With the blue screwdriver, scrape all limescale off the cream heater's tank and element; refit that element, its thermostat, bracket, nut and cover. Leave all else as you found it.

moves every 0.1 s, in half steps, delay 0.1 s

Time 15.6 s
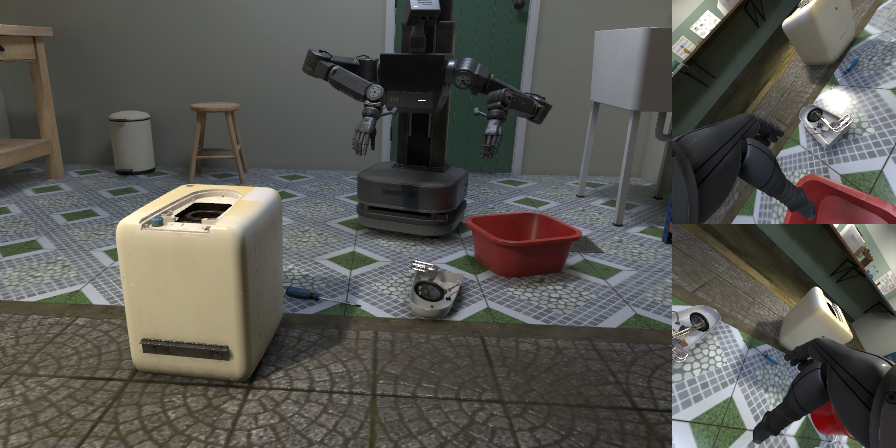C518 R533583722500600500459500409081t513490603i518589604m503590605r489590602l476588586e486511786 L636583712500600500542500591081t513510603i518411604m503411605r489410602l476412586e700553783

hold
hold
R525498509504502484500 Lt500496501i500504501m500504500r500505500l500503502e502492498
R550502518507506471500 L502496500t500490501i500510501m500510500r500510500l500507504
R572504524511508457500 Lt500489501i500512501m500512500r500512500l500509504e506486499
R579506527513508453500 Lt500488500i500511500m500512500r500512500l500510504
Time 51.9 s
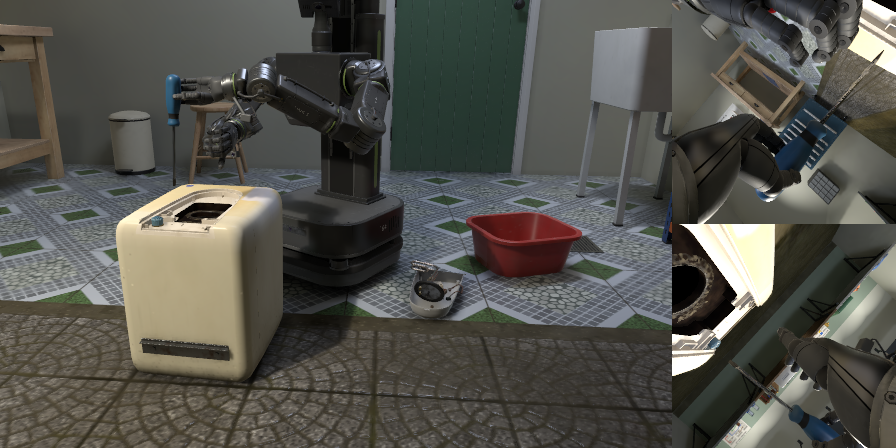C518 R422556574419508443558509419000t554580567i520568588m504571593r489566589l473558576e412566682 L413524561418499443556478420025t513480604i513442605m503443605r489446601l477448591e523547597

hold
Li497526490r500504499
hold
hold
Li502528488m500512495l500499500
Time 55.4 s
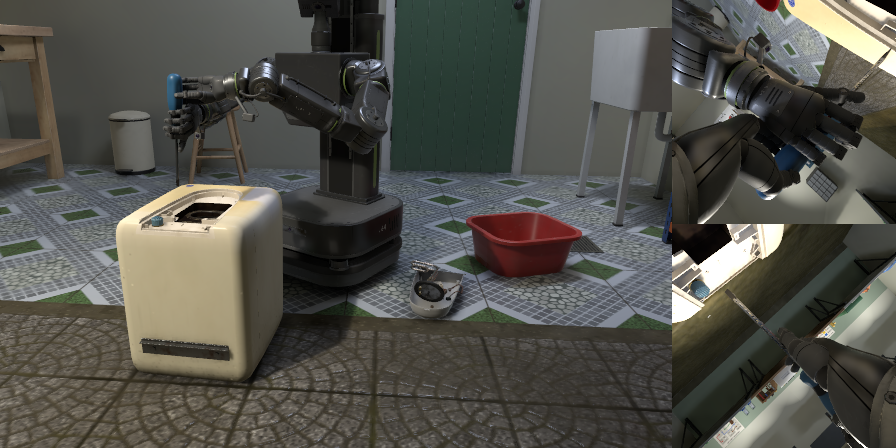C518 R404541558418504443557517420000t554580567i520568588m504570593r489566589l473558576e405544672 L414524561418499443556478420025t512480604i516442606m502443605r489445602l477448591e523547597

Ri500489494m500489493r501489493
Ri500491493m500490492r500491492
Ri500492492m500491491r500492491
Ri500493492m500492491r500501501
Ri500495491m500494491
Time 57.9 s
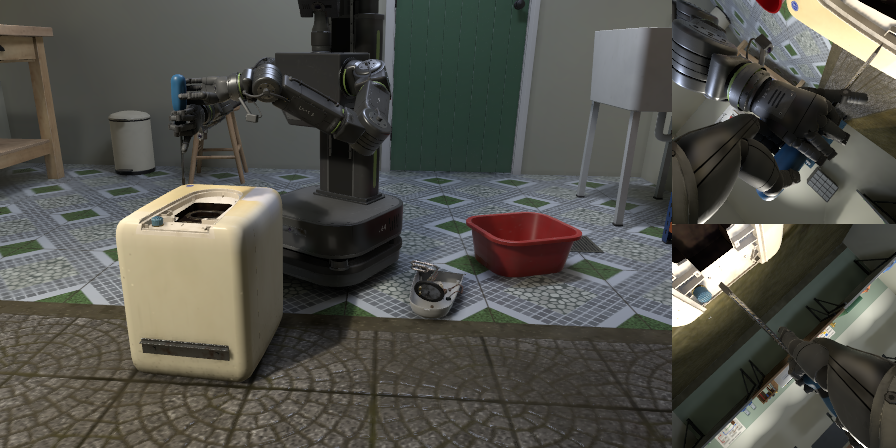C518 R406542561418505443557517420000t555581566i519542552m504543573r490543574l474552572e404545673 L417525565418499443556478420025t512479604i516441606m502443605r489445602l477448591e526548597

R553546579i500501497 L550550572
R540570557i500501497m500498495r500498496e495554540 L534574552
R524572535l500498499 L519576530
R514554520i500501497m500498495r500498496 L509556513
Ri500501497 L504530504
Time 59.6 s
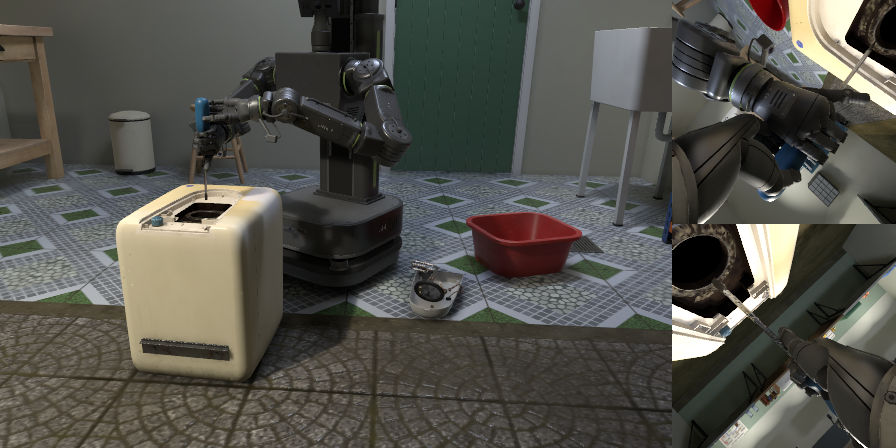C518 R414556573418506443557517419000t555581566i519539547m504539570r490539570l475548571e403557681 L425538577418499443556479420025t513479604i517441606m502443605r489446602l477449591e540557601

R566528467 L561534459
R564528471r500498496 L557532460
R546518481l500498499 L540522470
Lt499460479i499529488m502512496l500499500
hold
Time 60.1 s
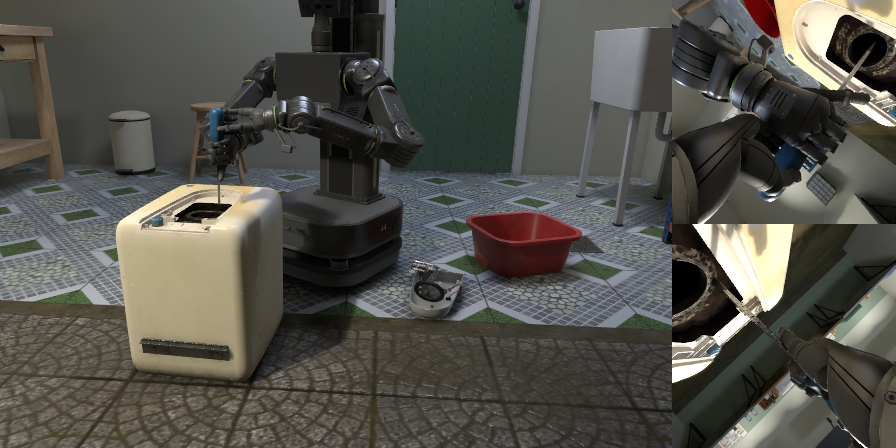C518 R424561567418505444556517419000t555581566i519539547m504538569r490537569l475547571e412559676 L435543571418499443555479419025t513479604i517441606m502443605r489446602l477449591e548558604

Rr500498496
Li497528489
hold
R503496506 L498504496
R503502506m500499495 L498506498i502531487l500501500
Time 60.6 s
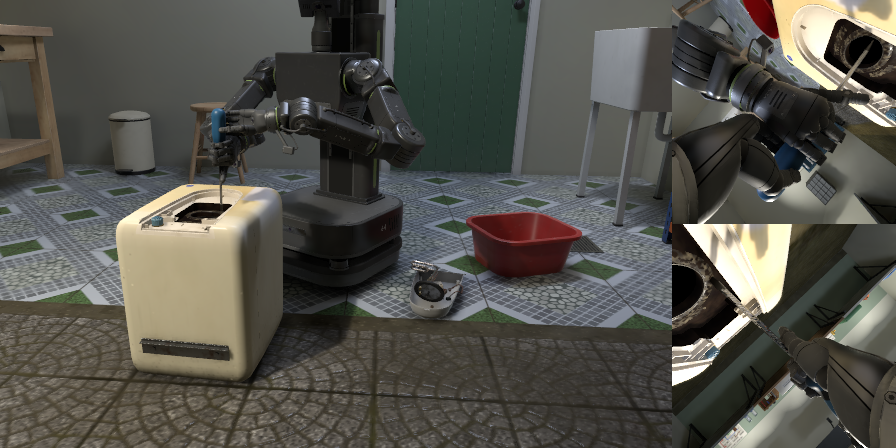C518 R424561567418506443557517419000t554581566i519539547m504538568r490536568l475547571e413559675 L436544571418499443556479420025t512479604i513441605m503443605r489446602l477448591e549558604

R504508504r500498496 L498510498
R504512504m500499495 L498514496
R504510504l500498499 L498514496i500530487
hold
Rr500499496
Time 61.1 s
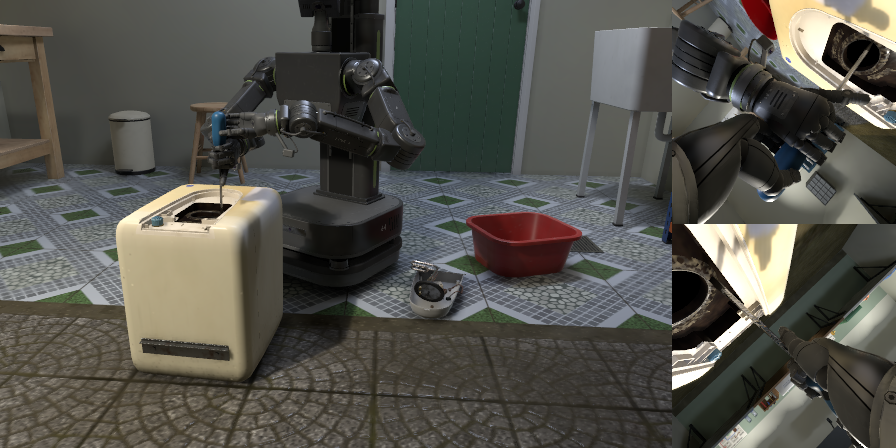C518 R424563567418505443557517419000t554581566i519539547m504537568r490536567l475547570e413560675 L436546571418499443556479420025t513479604i517440606m503443605r489446602l477449591e549559605

Rm500499495
Rl500498498
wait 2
R503498506m500499495 L498502496
R503500506 L498504496
hold
Rr500499496
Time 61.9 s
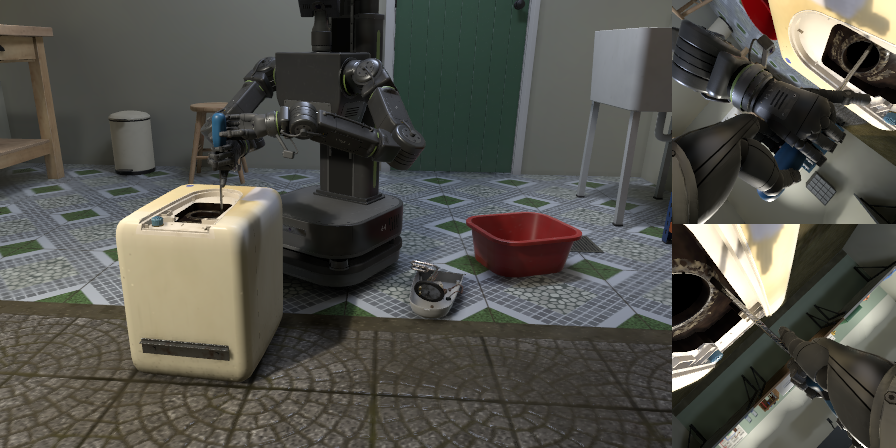C518 R424564567418506443557517419000t554581565i519539547m504537568r490535567l475546570e413560676 L436546571418499443556479419025t513479604i518440606m503443605r489446602l477449591e549560605

hold
hold
R503498506 L498502496
R503500506 L498504496
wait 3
R504498517 L498504504
R505498527 L498504516
R502498534 L495504524
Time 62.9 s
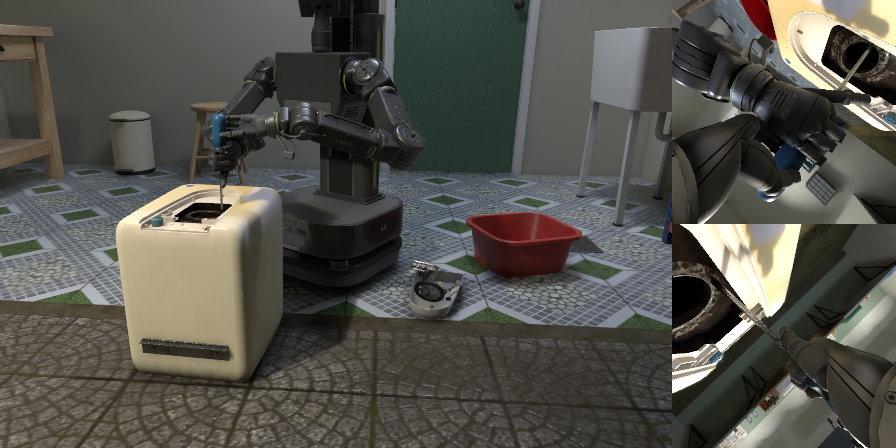C518 R424565567418506443557517419000t554581565i519539547m504537568r490535567l475546570e413561676 L436547571418499443556479419025t513479604i518440606m503443605r489446602l477449591e550560605

R498498538 L493504527
R492498537 L487504527
R486498537 L481504524e493494493
R482498534 L475504521
R478498532 L474504519
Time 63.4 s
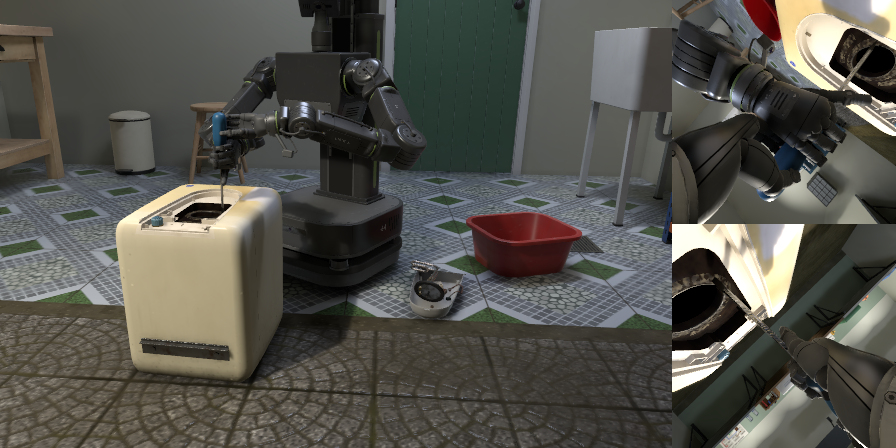C518 R423565572418506443557516419000t553582565i519539547m504537567r490535567l475546570e410563680 L434547577418499443556479420025t513479604i518440606m503443605r489446602l477449591e550560605

R474498529 L470504517
R473498525 L468504514
R469498521 L465504510
R470498519e471494523 L463504506
R466498514 L463504504
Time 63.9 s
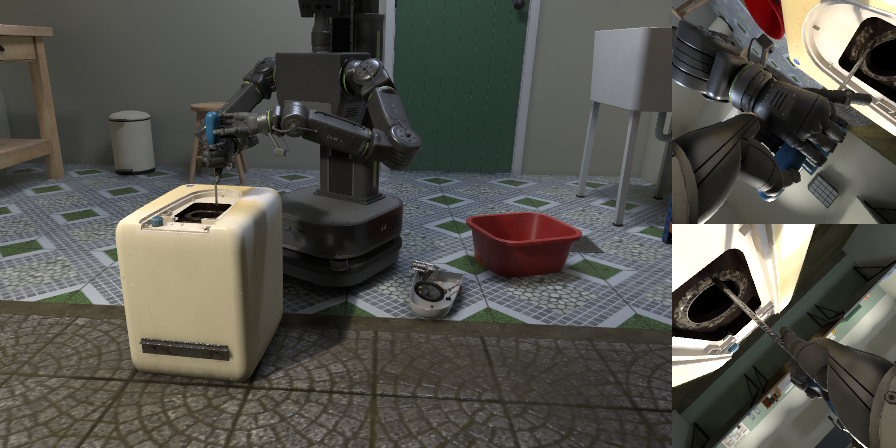C518 R418565577418506443557516419000t553582565i519539547m504537567r490535567l475546570e405563684 L429547581418499443556479419025t513479604i518440606m503442605r489445602l477449591e547560604

R466498512 L462504502
R467498508 L462504496
R467498504 L462504494
R466498500 L463504490
R466498496 L463504486
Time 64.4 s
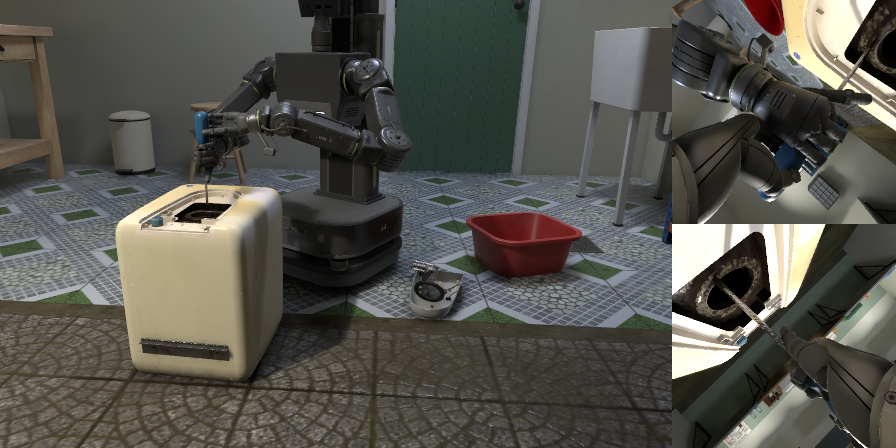C518 R411565578418506443557516419000t553582565i519539547m504537567r490535567l475546570e401562687 L422547582417499444556479419025t513479604i518440606m503443605r489445602l477449591e540561604

R469498492r500499496 L464504482
R471498489m500499495 L466504478
R474498485 L471504472
R476498481 L473504471
R480498478 L478504465
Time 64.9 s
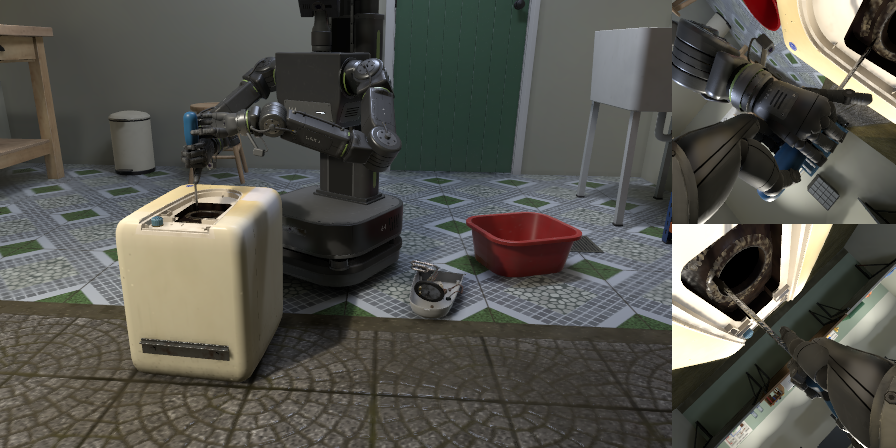C518 R405565575418507443557516419000t553582565i519539547m504537567r490535567l475546570e399560687 L416547580417499444555479419025t513479604i518440606m503443605r489446602l477449591e533561603

R485498476 L482504466
R492498483 L487504472
hold
hold
R502498502
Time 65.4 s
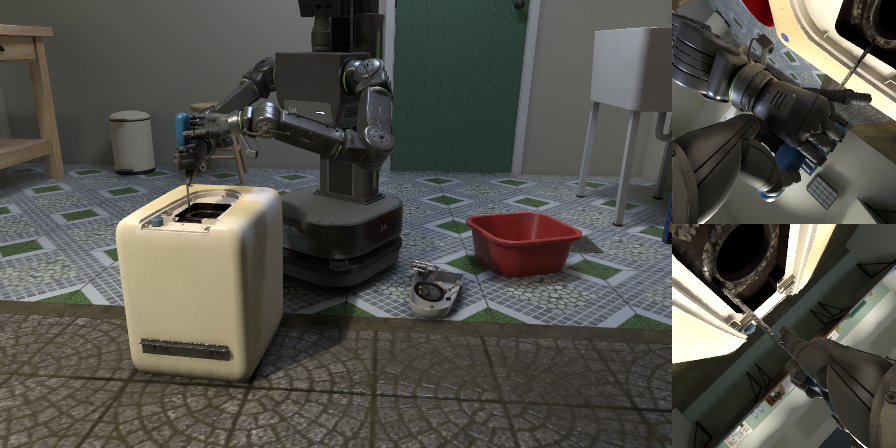C518 R402565571418506443557517419000t554582565i519539547m504537567r490535567l475546570e401558684 L413547575417499444555479419025t513479604i518440606m503443605r489446602l477449591e529560603

hold
hold
L499504494
Rr500499496
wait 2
Rm500499495
R504498504
R504498496 L498504484
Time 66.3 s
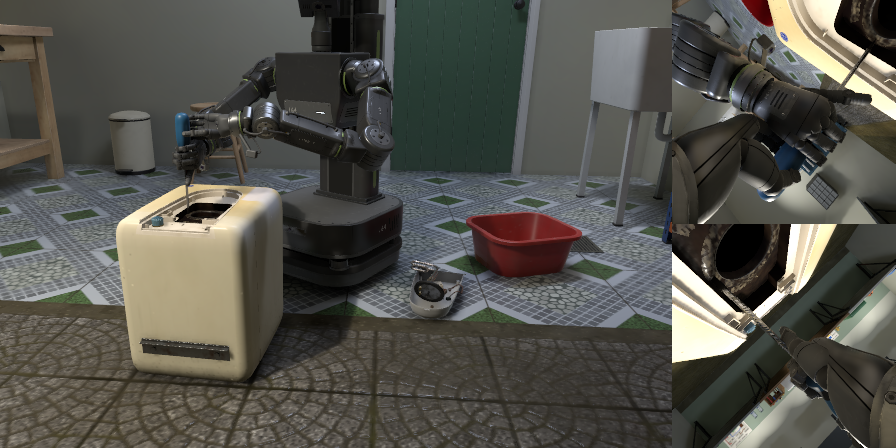C518 R402565570418506443557516419000t554582565i519539547m504537567r490535567l475546570e401558684 L413547575418499443556479419025t513479604i518440606m503443605r489446602l477449591e529560603

R504498486 L499504474
R507498477 L502504466
R511498473 L506504462
R517498472m500499495 L512504463
R521498474r500499496 L516504464
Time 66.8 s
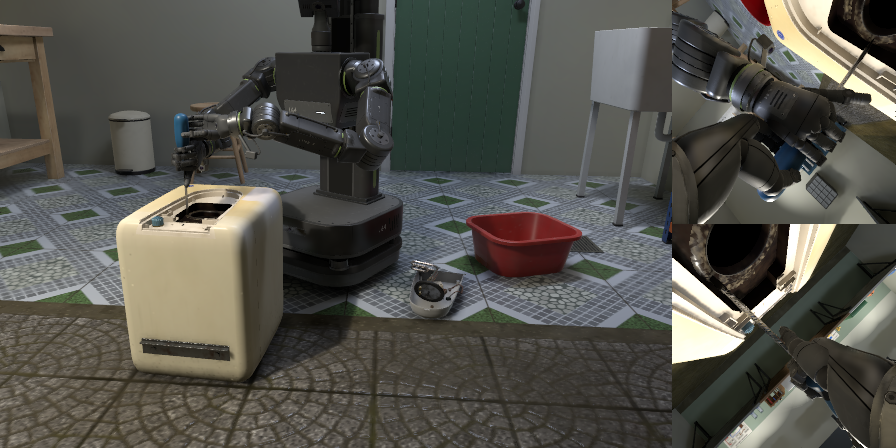C518 R402565567418506443557517419000t554581565i519539547m504536567r490535567l475546570e403557681 L413547571418499443556479419025t513479604i518440606m503443605r489446602l477449591e528560603

R525498477 L520504466
R531498479m500499495r500499496 L524504471t498460480m501513495r500502500l500499500
R534496482 L527502475
R536496484m500499495r500499496 L529502477
R538496488 L531502479
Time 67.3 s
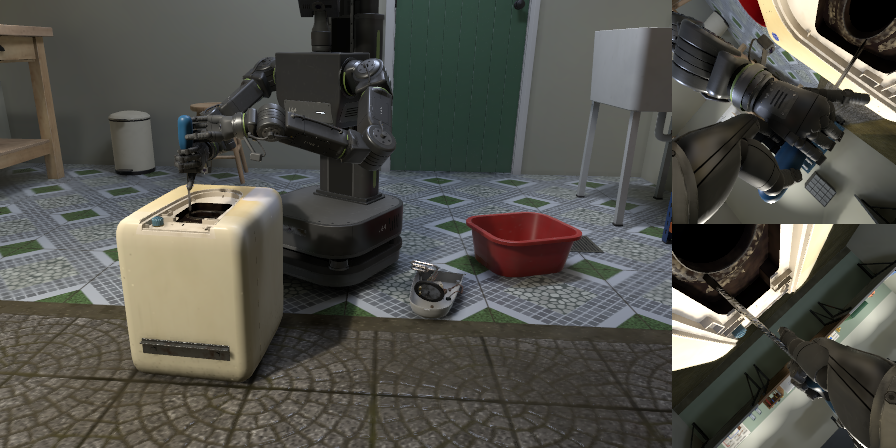C518 R406565562418506443557517419000t554581566i519539547m504536566r490534566l475546570e408556676 L417547566418499443556480420025t514480604i518440606m503443605r489447602l477448591e530559602

R539496490 L532502484
R539498496r500499496 L532502488
R540498499m500499495 L533502490
R540498503 L533502494
R541496507 L535502496t496460479m501512495r500503500l500501500
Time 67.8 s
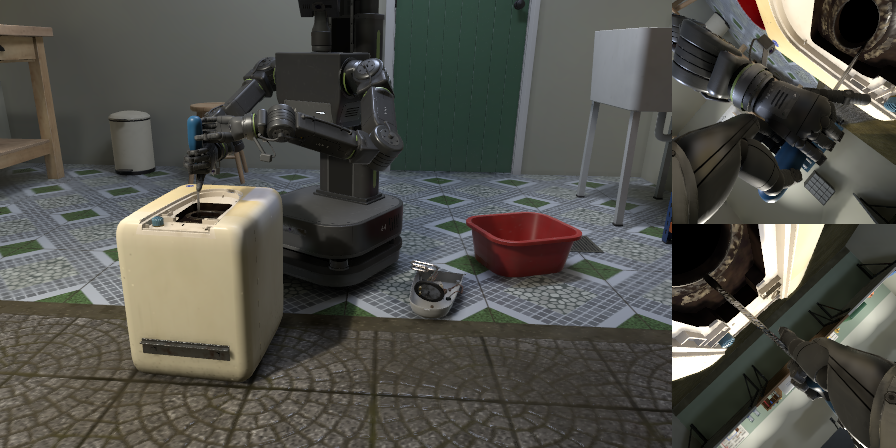C518 R413565559418506443557517419000t554581566i519539547m504535566r491534566l475546569e413557673 L424547563418499443556479420025t514480604i518440606m503443605r489447602l477448591e536560603

R541494511 L534500502
R541494515r500499496 L534500504e536496500
R538494518e500506504 L531502510
R536496522 L529502511r501504499l500499500
R533496526 L526502517
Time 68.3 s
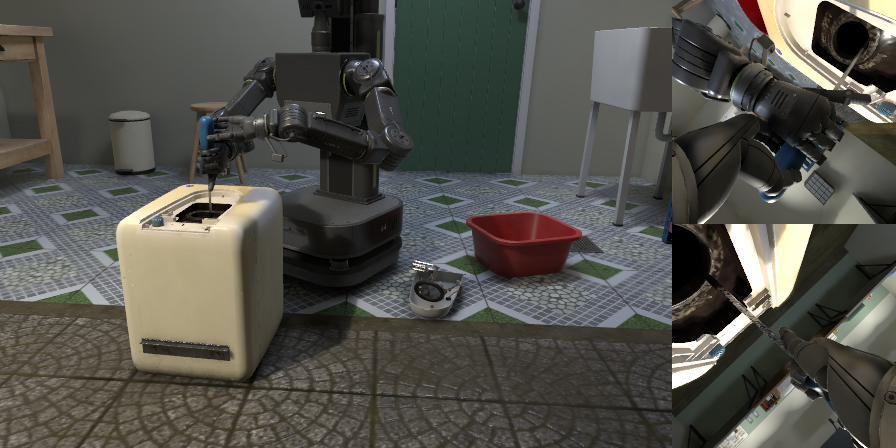C518 R419565560418506443557517419000t554581565i519539547m504535566r491534566l475545569e415558673 L430547564418499443556479420025t514479604i518440606m504443605r489447603l477448591e542560603

R531496530 L524502521
R526496533 L520502522
R524496535r500499496 L515502524l500501500
R519496528 L510500519
R514496520
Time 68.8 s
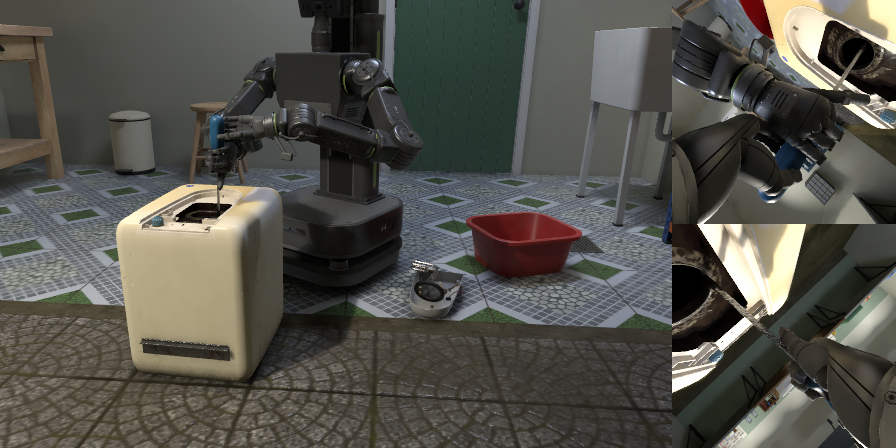C518 R423565565418505443557517419000t554581566i519539547m504535566r491534565l475546569e414560675 L435547569418499443556480420025t514480604i518440606m504443605r489447602l477448591e549560605

R511496513
Rr500499496l501498498
hold
hold
R506498519 L495502506
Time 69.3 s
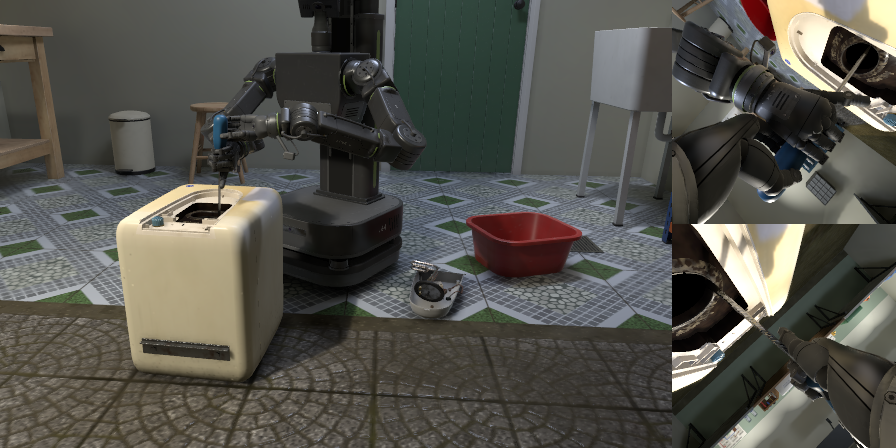C518 R424565566418505443556517419000t554581566i519539547m504535566r491533565l476545569e413561675 L436547571418499443556479419025t514480604i518440606m504443605r489447602l477448591e550560605

R505498529r500499496 L494502515
R502498538 L489502525
R497498540 L487502529
R491496539 L481502528
R487496539 L477502526
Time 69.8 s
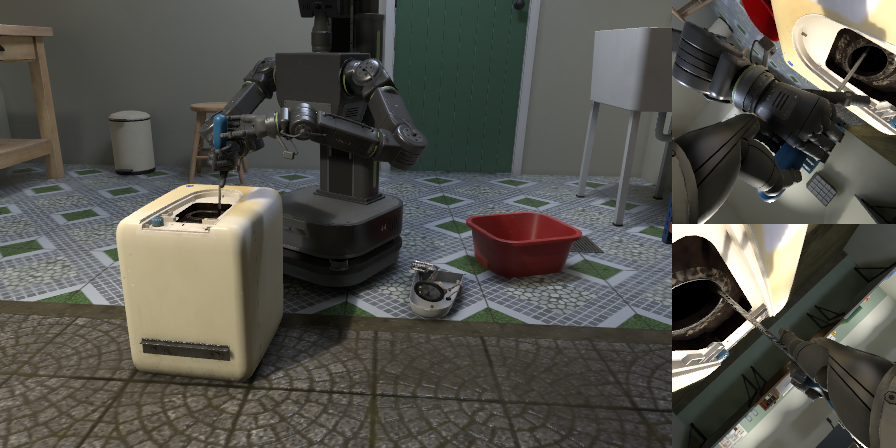C518 R423565570418505443557517419000t554581566i519539547m504535566r491533565l476545569e411562678 L435547575418499443556479419025t514479604i518440606m504443605r489447603l477448591e551559605

R482496536 L471502521r501505498l500499500
R480496534 L470500519
R476496529 L466500514
R473496525 L462500512
R469496521 L461500506t497460480m500512496l500501500
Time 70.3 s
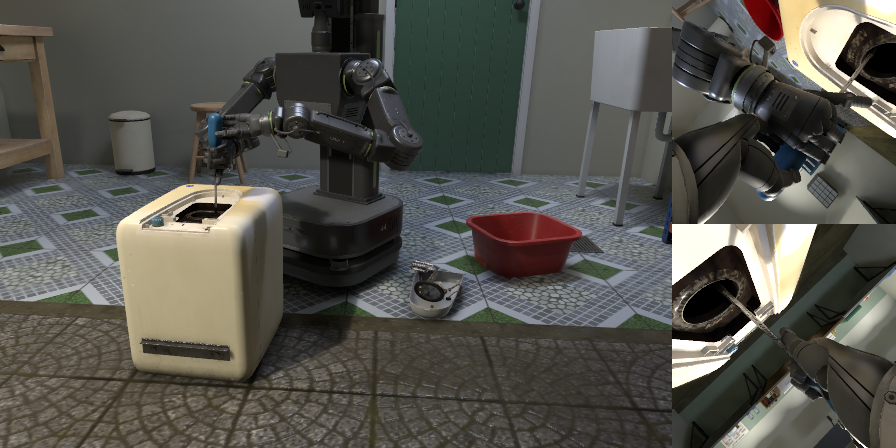C518 R419565575418505444556517419000t553582566i519539547m504535566r491533565l476545569e406563683 L431547580417499444555479419025t513479604i518441606m504443605r490446602l477448591e548560605

R470496519 L459502503
R468496514 L460502499
R467496510 L460500495
R467496506 L461500489
R468496500m500499495 L459500485
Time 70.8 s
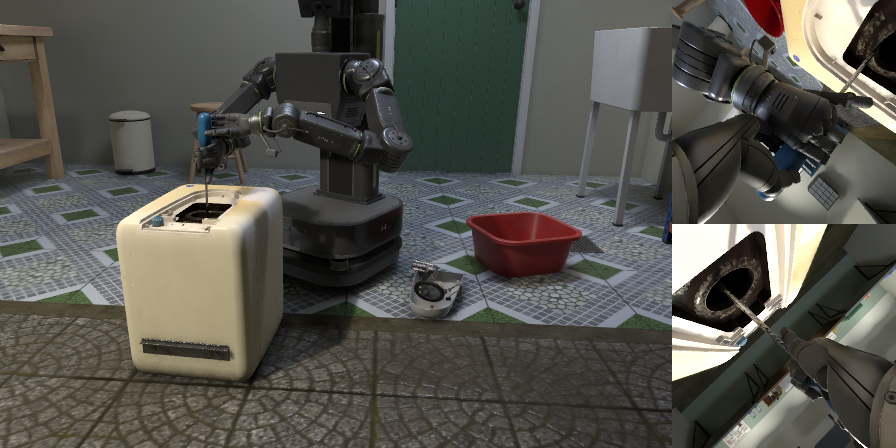C518 R412565577418506444556516419000t553582565i519539547m504535566r491533565l476545569e402563686 L424548582417499444555479419025t512479604i518441606m503443605r490446602l477448592e541561604

R468496496 L462500482
R469496492 L462500478
R471496489 L467500474
R474496485 L469502468
R478496479 L474502465t500460480i498529488
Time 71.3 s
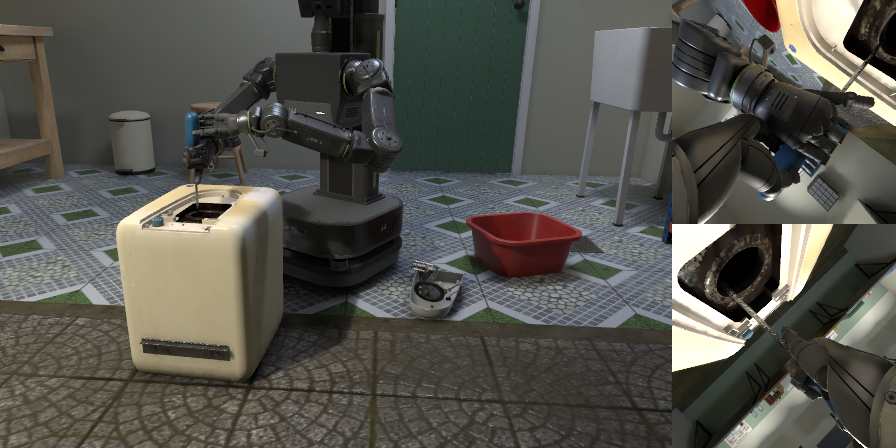C518 R406565575418506444556516419000t552583564i519539547m504535566r491533565l476545569e401561686 L417547580417499444555479419025t511479604i518441605m503443605r490446602l477448592e534561603

R480496478 L480500463
R486496482 L485500470
L492500479
hold
hold
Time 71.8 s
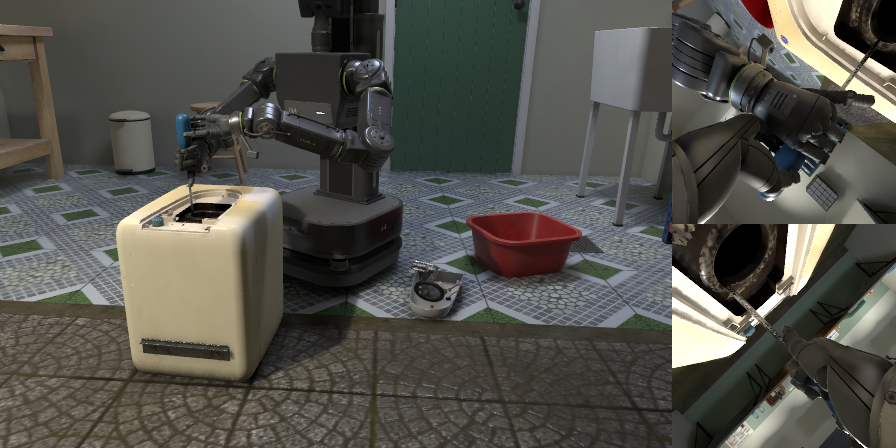C518 R403565570418507443557516419000t552584563i519539547m504535566r491533565l476545569e402559684 L413547575417499444555479419025t512479604i518441605m503443605r490446603l477448592e530560603

hold
hold
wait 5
R491488507 L493494495
R487482509 L488488497
R487488507 L489494495
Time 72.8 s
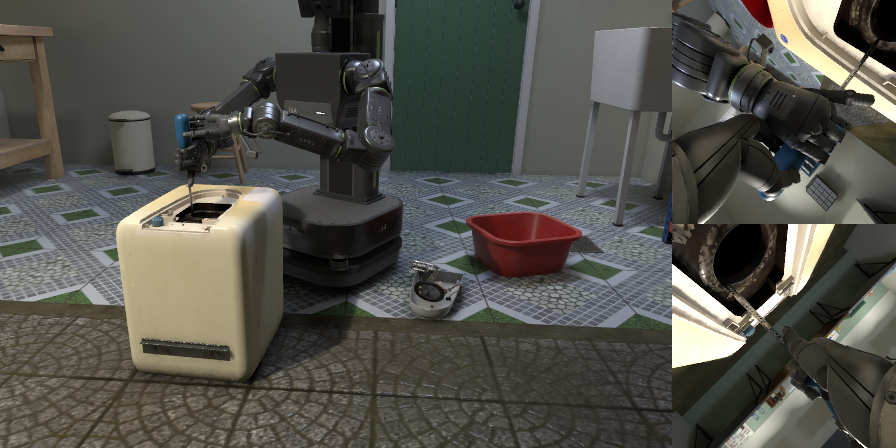C518 R403565570418508443557516420000t552584563i519539547m504535566r491533565l476545569e401559684 L413547575417499444555479419025t512479604i518441605m503442605r490445603l477448592e529560603

R490498503 L493504491
R501504494m500499495 L496510481
R506502485 L501508472e494494497
R511500477 L504506464e496492496
R515500472r500499496 L509506461
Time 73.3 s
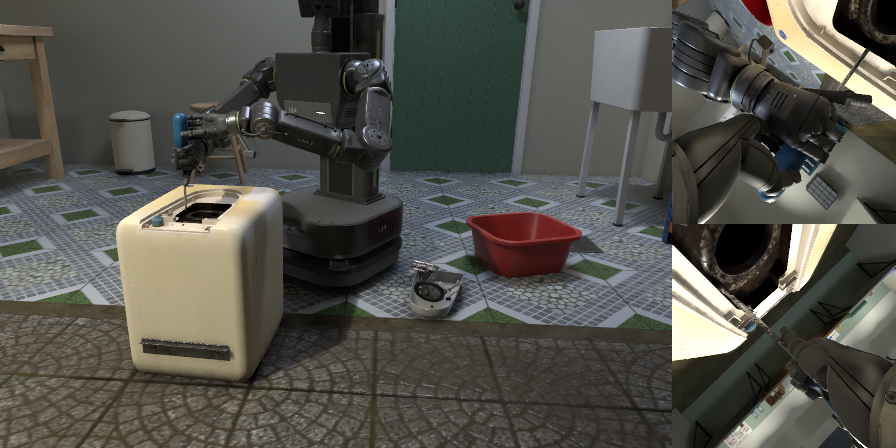C518 R401565569418506443557517419000t553582565i519539547m504534565r491533565l476545569e401558683 L412547573417499444555480419025t513480604i518441605m503443605r490447602l477448592e528560603

R521500472m500499495 L515504461t500459479l500499500
R525500475 L520504464
R531500477r500499496 L524504467
R535498480m500499495e525496479 L526504471
R538498484m500500494r500499496e522496480 L529504475
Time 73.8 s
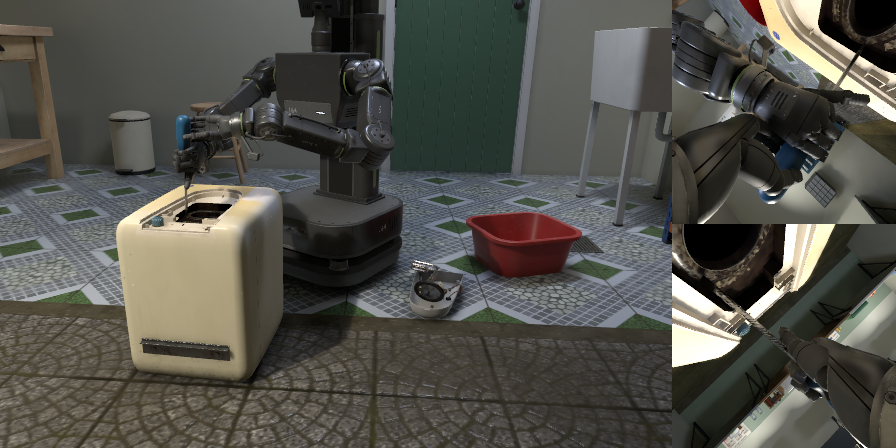C518 R404565563418506443557517419000t554581566i519539547m504533565r491532564l476545569e406557678 L416547567418499443556480419025t515480604i518441605m503444604r490448602l477448592e529559602

R542498487m500500494r500499496 L531504479t496459479i499530487m501510497l500501500
R541498493 L534504484
R543498495r500499496 L534502488
R544496499m500500494 L535500492
R544496505 L535500496
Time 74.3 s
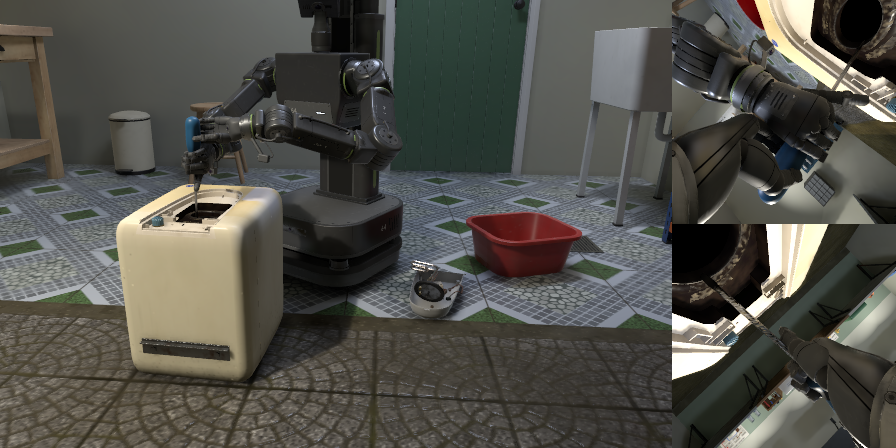C518 R411565560418506443557517420000t554581566i519539546m504533564r491531564l476545569e410556674 L422547564418499443556479420025t514480604i515441605m503444605r490448602l477448592e534559602

R543496509r500499496 L534500500
R543496513 L534500504
R540496517 L531500508
R540496521 L531500512
R535496524 L528500515
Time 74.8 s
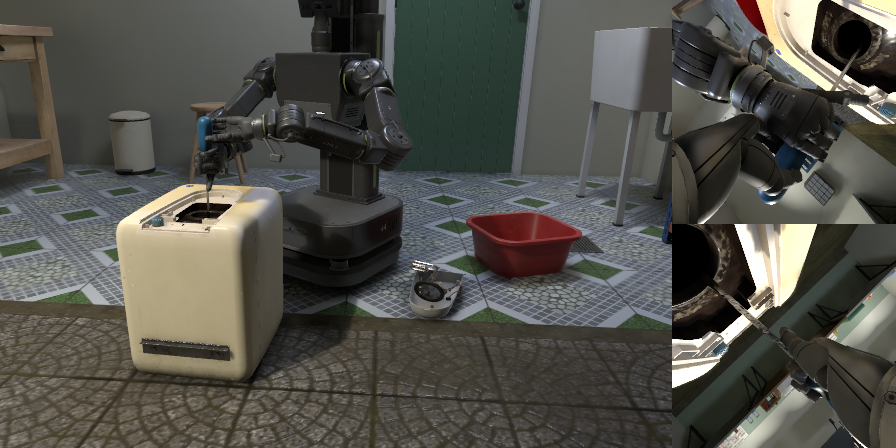C518 R418565561418506443557517419000t554581566i519539546m504533564r491531563l476545569e413558673 L429547565418499443556479420025t514480604i515441605m503444605r490448602l477448592e541560603

R535496530 L526500519
R528496533 L519500524
R524496535 L515500526e528492501
R517496528 L508500519
R512496519 L505500511
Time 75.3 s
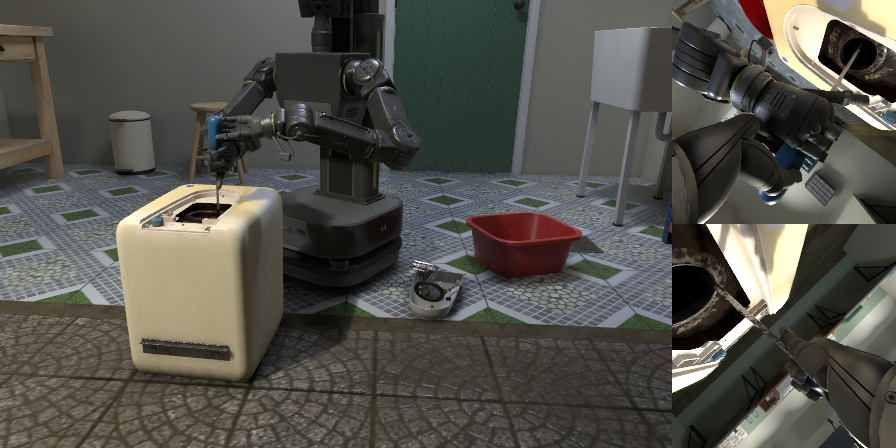C518 R422565566418506443557517420000t554581566i519539546m504533564r491531563l476545569e413560675 L434547570418499443556479420025t514480604i515441605m503444605r490448602l477448592e547560604

Lt496459479l500499500
hold
hold
hold
Rr500499495
Li501530487r500504498l500501500
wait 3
R517488492 L506492481
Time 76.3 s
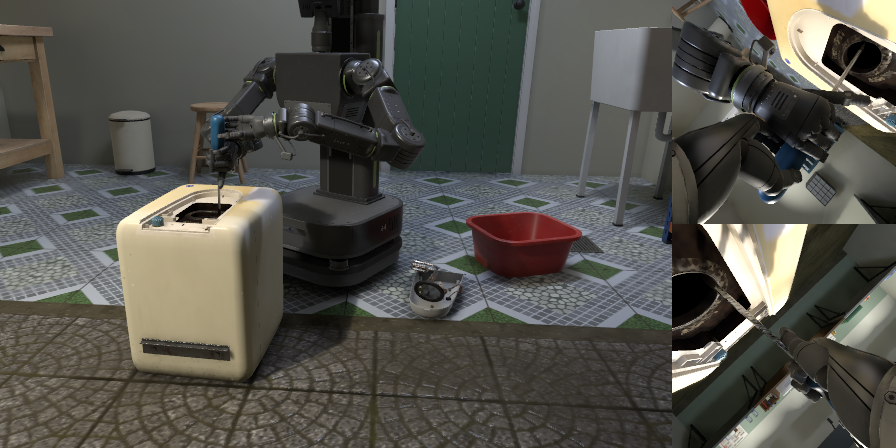C518 R423565567418506443557517419000t554581566i519539546m504533564r491531563l476545568e412561676 L434547571418499443556479419025t514480604i517441605m503444605r489448601l477448592e549559604

R525484479 L516488468
R525488479 L516492468
R517500490 L510504479i499529488r500503499l500499500
R511506507 L502510496
R506506521 L497510510
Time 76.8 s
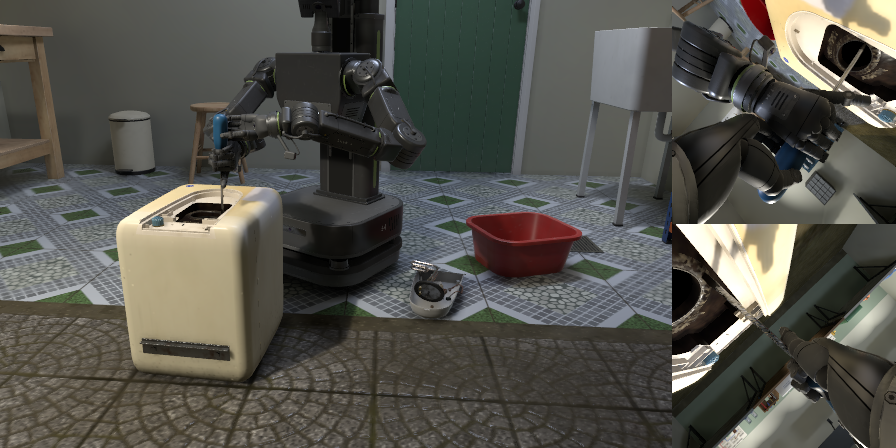C518 R425564564418506443557517419000t553582565i519539546m504533564r491531563l476545568e416560674 L437547568417499444555479419025t514480604i518441605m503444605r489448602l477448592e550559604

R503502530 L494506521
R498502538 L489506525
R493502540 L485506526t497459479l500501500
R487502539 L481506526
R482502538m500499494 L475506523t506458477i499527489m500512495r501505498
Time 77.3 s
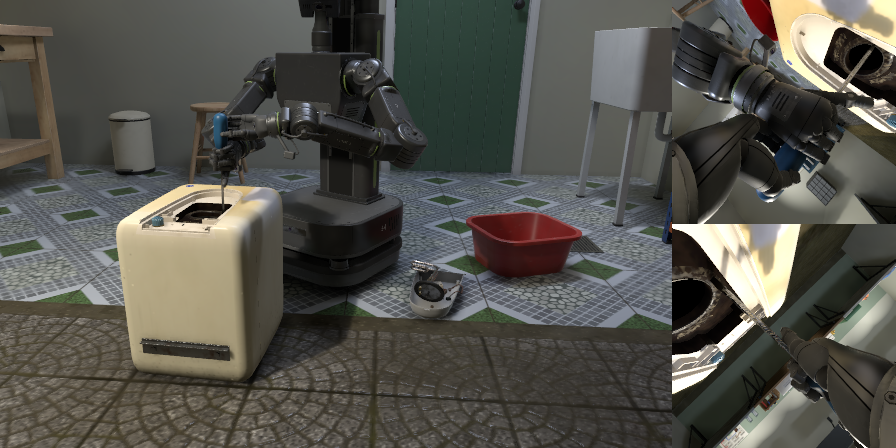C518 R424565568418506443557516419000t552583565i519539547m504533564r491531563l476544568e413562676 L436547573418499443556479419025t512480604i518441605m503443605r489446602l477448592e551559605

R478502536 L472506519
R474502531 L468506516
R473500527e469500527 L466502516
R471500523l500498498e469498525 L462502514
R468500518 L461502510
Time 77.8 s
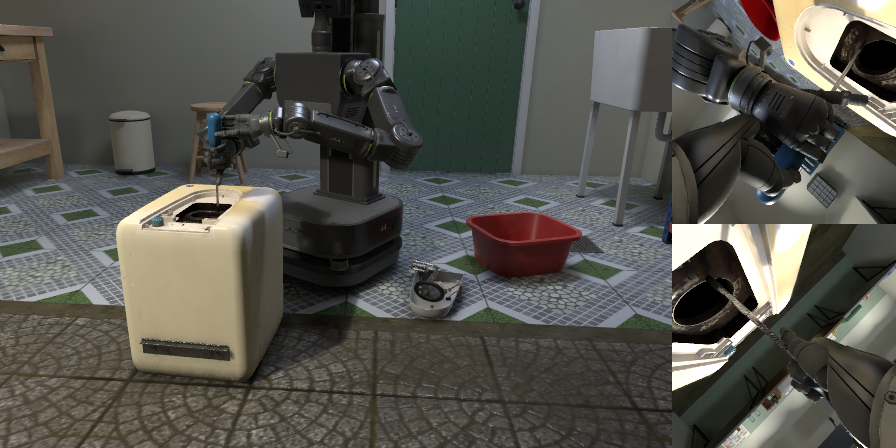C518 R419565573418507443557517420000t553582565i519539547m504533563r491531563l476545568e408563681 L431547578418499443555478420025t513479604i512441605m502443604r489447601l477449592e548559604

R468500514 L461502506
R467500510 L460502501
R467500508 L460504499t503458477i504528489r501503499l500499500
R465500504 L458504495
R466500500 L459504491
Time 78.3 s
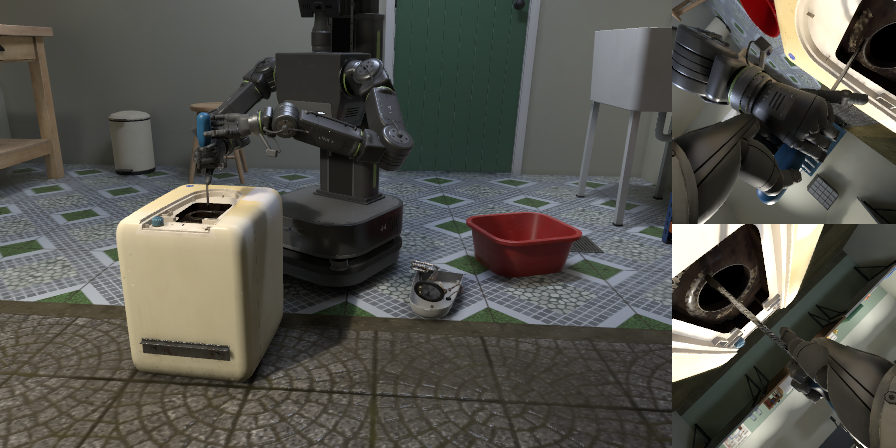C518 R413565575418507443557517420000t553582565i519539547m504532563r491531563l476544568e403562684 L424547579417498444555478420025t514480604i516441605m502444604r489447601l477448592e542560603

R466500496 L459506485t502458478i500527490m502510497l500501500
R467500490 L462506482
R469500486 L464506478
R472500483 L469506474t501458477m501511496l500499500
R476500479 L471506470
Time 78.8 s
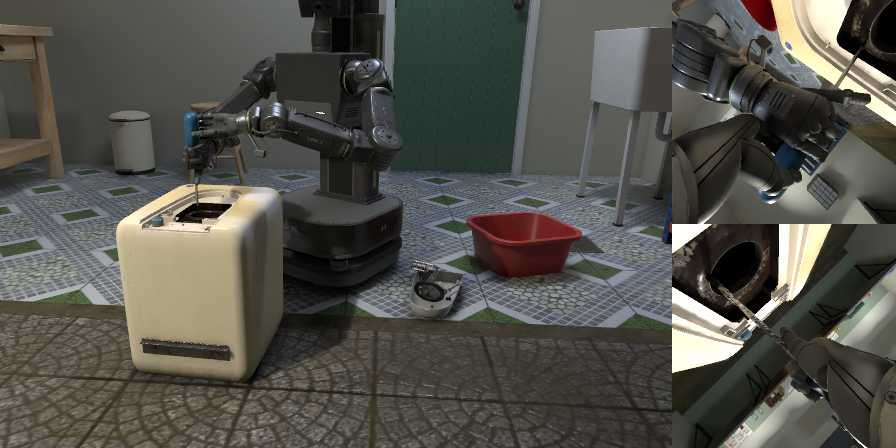C518 R406565573418507443557516420000t553582565i519539547m504532563r491531563l476544568e401560685 L417547577417499444555479420025t514480604i517441605m503443604r490447601l477449592e534560603

R481500476 L476506467
R485500474 L480506465
R490500481 L485506472t500458477l500501500
hold
hold
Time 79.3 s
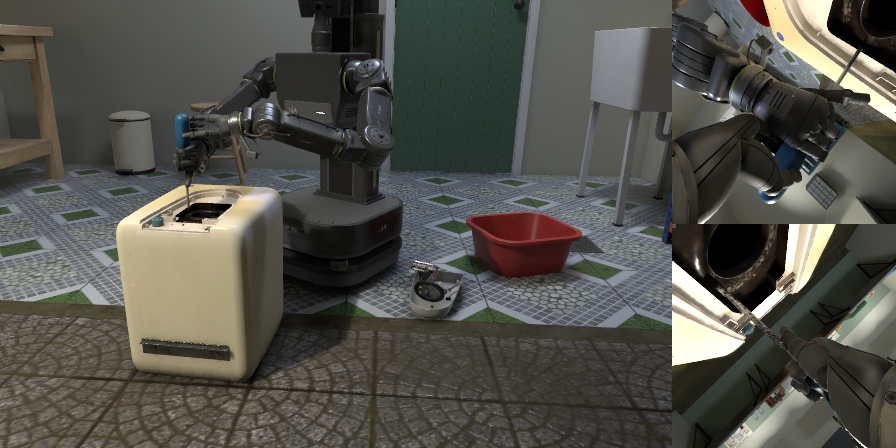C518 R402565568418507443557517420000t553582565i519539547m504532563r491530563l476544568e402558682 L413547572417499444555479419025t514480604i516441605m503443604r490447601l477448592e529560602

hold
hold
R505500493 L498504484
R506498483 L499504474t499458477i500528489r500503499l500499500
R509498473 L502504466
R513498471 L506504462
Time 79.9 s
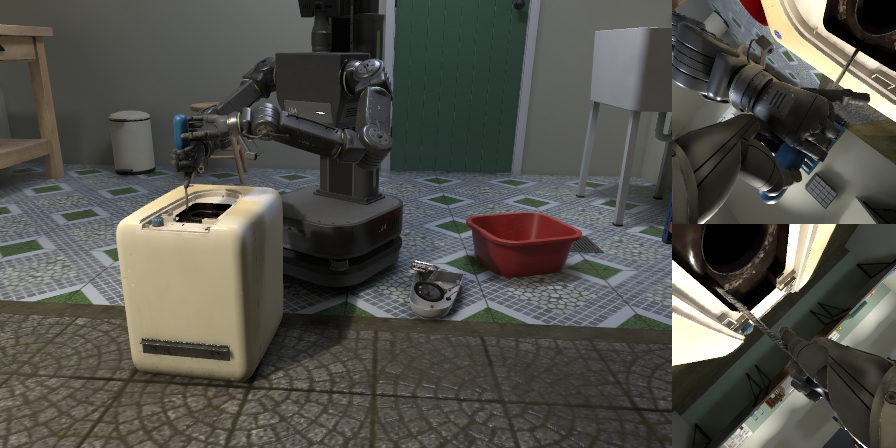C518 R402565565418507443557517420000t554582565i519539547m504532563r491530563l476544568e403557680 L413547570418499443556479419025t514480604i518440605m503443604r490447601l477448592e528559602

R518498470 L512504463i498527490l500501500
R523498472 L516504464
R527498475 L520506466e509492495
R531498477m500500494 L526508469t496458477i494525491m500509497r500502500l500499500
R534498482 L528508471
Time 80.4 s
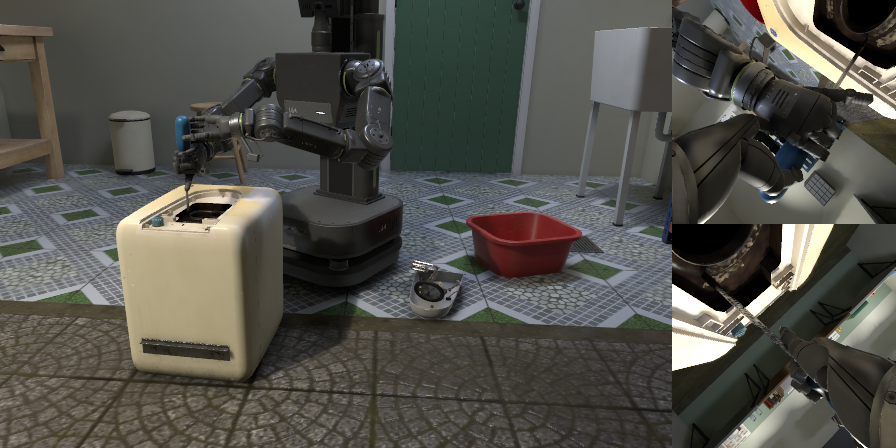C518 R405565559418506443557517419000t553582565i519539546m504532563r491530563l476544568e409556675 L416547564418499443556481419026t515480604i524440606m504444604r490448601l477449592e528559602

R538498484 L531506475
R542498487e522494482 L532504482t496458477i495528489r500502500l500501500
R541498491e518492484 L534504484
R543498495e514490487 L534504488
R542498499e511492489 L533504492t496458477r501504499l500499500
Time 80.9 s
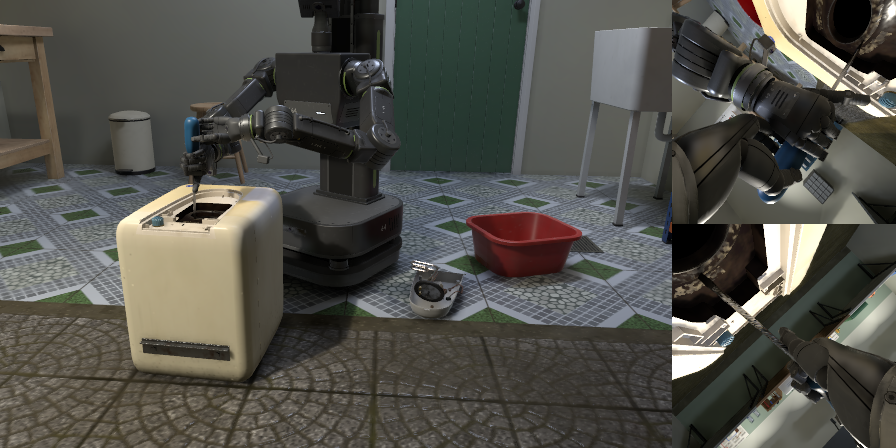C518 R411565556418505443557517419000t554581566i519538546m504532563r491530562l476544568e414554671 L422547560418499443556480420026t515480604i521439606m503444604r489448602l477449592e533559602

R544498503e511494491 L535504494
R543498507e507494495 L534504498
R543496511e502494496 L534502502
R541494515e498494498 L534500506m502511497l500501500
R540494519e494494501 L531502510
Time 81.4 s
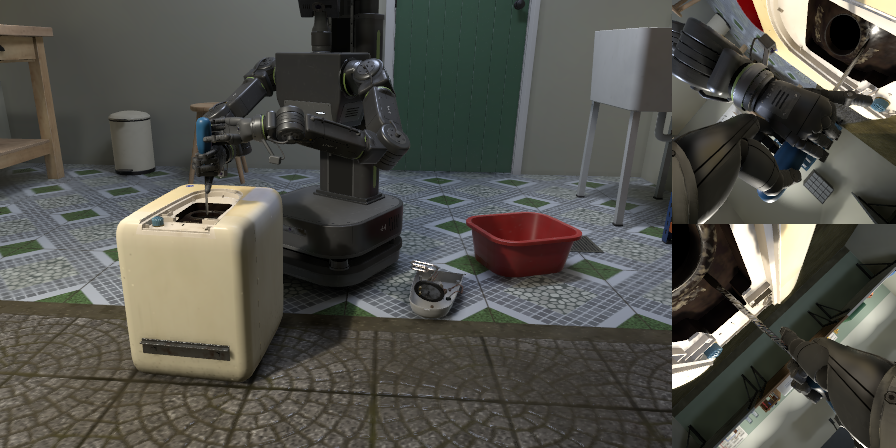C518 R418565556418505443557516419000t553582565i519539546m504532563r491530562l476544568e416553669 L429547560418499443556480419026t514479604i522439606m503443604r490447602l477448592e539559602

R536494522e490494503 L529502513
R533494528e485496506 L526502517
R531496532e481496508 L524504521
R526496535 L519502524i494529489m500510497l500499500
R522496537 L515504526
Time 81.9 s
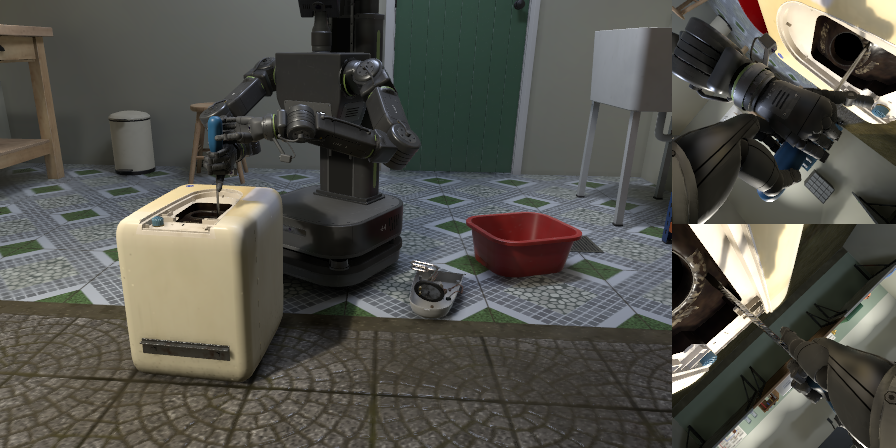C518 R424565560418505443557516419000t552583565i519539547m504532563r491530562l476544568e414552669 L435547564418499443556480419026t513479604i522440606m504443604r490447602l477449592e546559604

R517496530 L510504517
hold
Lt506459478i493528489m500512496r500507498l500501500
Rr500499495
hold
